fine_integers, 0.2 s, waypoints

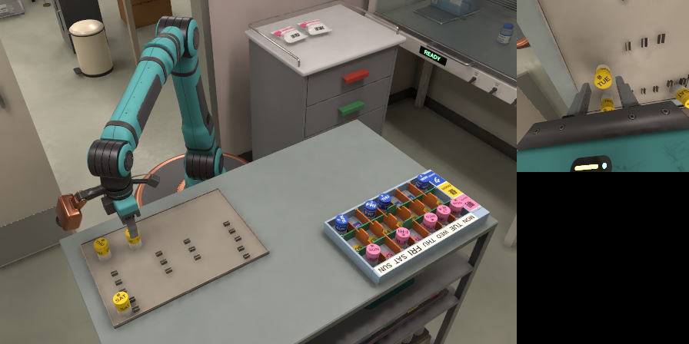R 505 -485 964, 0 0 -100, 99 -11 0, 46. Base. Camera 1381 -733 1869, -60 46 -65, 62 79 -2
50489,-48515,96352,23386,20953,16,4593,0,0,0

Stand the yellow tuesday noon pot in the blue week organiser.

50539,-48367,96401,23373,20942,7,4593,7,-3,1
